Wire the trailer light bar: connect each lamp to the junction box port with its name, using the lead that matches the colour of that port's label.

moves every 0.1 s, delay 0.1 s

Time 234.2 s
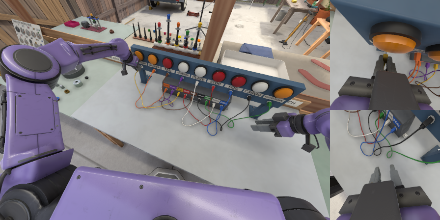C556 R605618308469587539579500562029e624601208 L454616409520586546592500461012e417543308 E507556

L504501509
L504500509
L504500510
L505500513
L507500516
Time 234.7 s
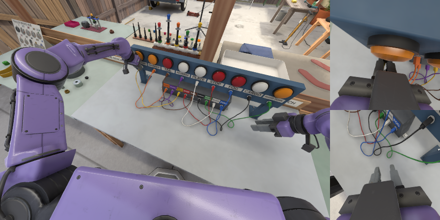C556 R605618308469586539579500562029e624601209 L456616413520586547592500461012e420546310 E507556

L507500516502500499500
L506501515504500499500
L505501513506500497500
L505501512506500497500
R502502504 L504500508503500498500
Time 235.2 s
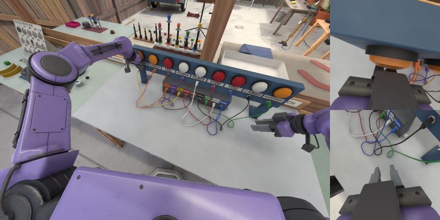C556 R605618309469586540579500562029e625601210 L457616416520586547592500460012e424549314 E507556

L502500504501500500500
L502500504500500500500
L502500504
L502500504
R500501502 L501500504
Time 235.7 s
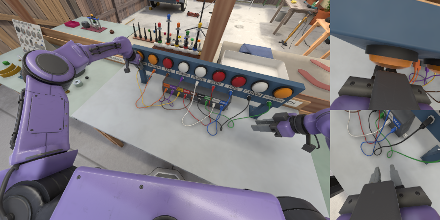C556 R605618308469586539579500562029e624601209 L457616415520586547592500461012e422548312 E507556

hold
hold
R500501502 L502500504501500500517
Le498504501
L501502502500500500500
hold
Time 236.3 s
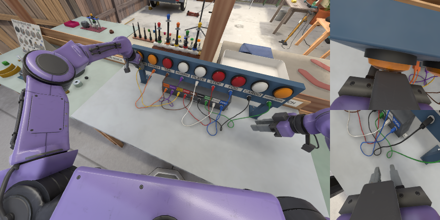C556 R604618308469586539579500562029e624601208 L457615415520586548592501461029e422548311 E507556

L498499496
L494496488
L489491475
L482487460
L478485448
